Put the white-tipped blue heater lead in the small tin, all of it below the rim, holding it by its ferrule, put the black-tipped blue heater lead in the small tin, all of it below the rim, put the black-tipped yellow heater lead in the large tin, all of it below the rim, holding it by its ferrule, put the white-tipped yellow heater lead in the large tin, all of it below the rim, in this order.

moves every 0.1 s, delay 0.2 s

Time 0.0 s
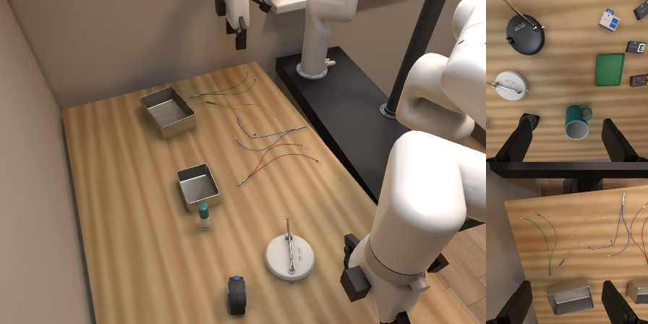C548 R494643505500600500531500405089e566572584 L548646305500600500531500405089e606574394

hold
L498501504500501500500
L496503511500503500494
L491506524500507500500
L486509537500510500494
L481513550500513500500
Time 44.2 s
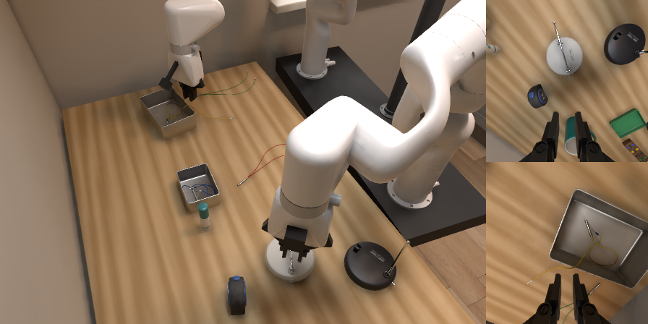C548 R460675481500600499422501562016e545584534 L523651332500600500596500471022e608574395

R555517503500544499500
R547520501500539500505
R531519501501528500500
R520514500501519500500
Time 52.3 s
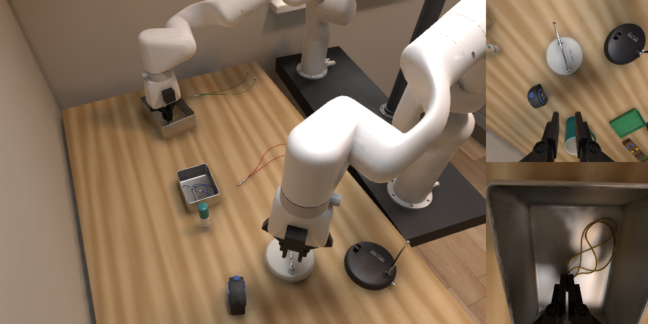C548 R437695478500600500582500558003e533606517 L523651332500600500596500471022e608574395

hold
hold
hold
hold
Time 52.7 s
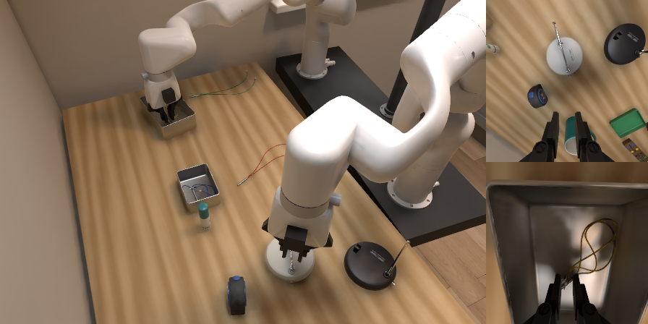C548 R437695478500600500582500557016e533606517 L523651332500600500596500471022e608574395

hold
hold
R500494500
R500486500
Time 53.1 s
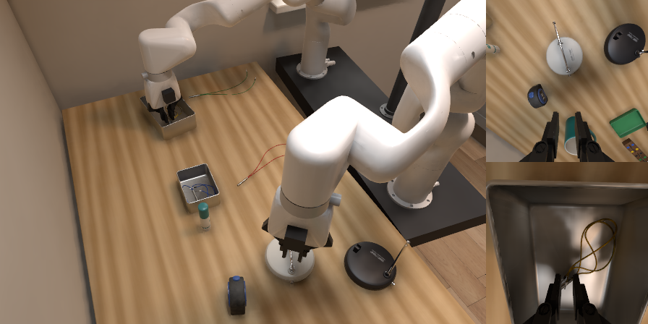C548 R437695478500600500582500557016e533606517 L523651332500600500596500471022e608574395

R499473499
R500465499500500500513
R504457499
R507451498500500500539
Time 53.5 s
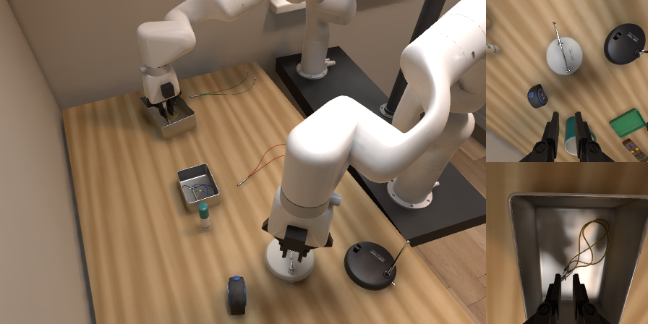C548 R437688478500600500582500557016e533604518 L523651332500600500596500471022e608574395

R512448497e511485507
R515446496500500499540
R517447495500500499527
R514454496501500499518
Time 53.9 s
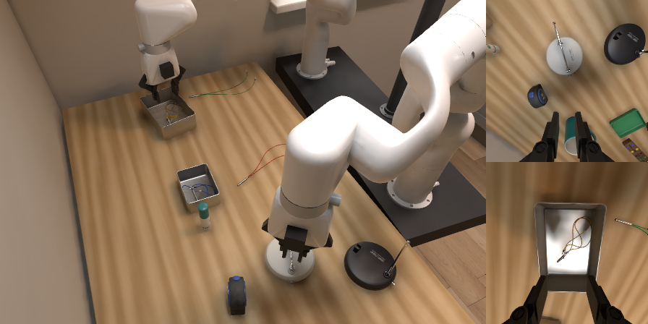C548 R440670477499600500582501557062e536598521 L523651332500600500596500471022e608574395

R511468498501500499500
R507478498
R504490500
hold
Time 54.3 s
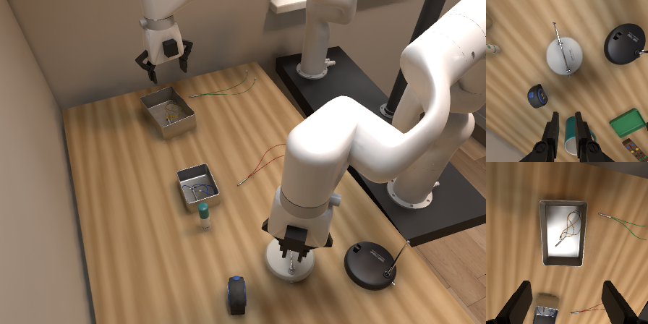C548 R445653475500600500582500557089e540593524 L523651332500600500596500471022e608574395

hold
hold
hold
hold
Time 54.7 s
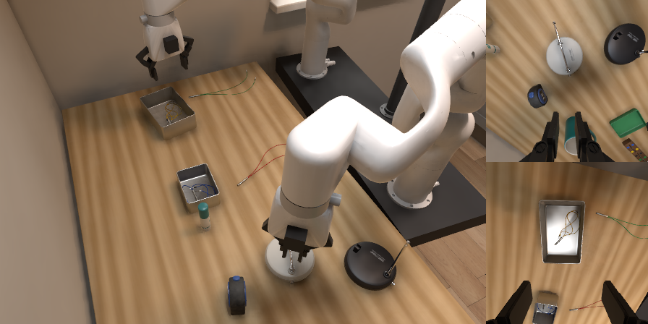C548 R446651475500600500582500557089e540592524 L523651332500600500596500471022e608574395

hold
hold
hold
hold
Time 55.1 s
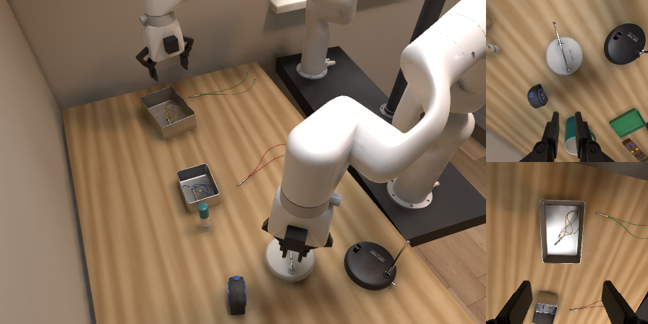C548 R446651475500600500582500557089e540593524 L523651332500600500596500471022e608574395

hold
hold
hold
hold
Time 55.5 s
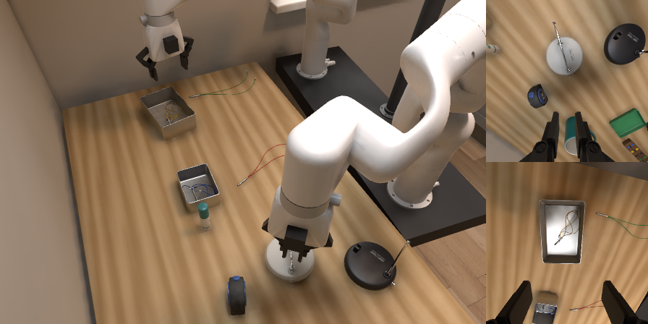C548 R446651475500600500582500557089e540593524 L523651332500600500596500471022e608574395

done
